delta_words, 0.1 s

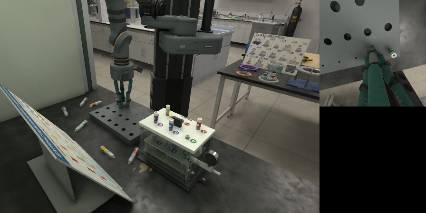R -150 440 809, 0 100 0, -98 0 20, 23. Camera 485, 2 48 88, 100 -5 0

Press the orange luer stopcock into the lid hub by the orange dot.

R up 1 close 23
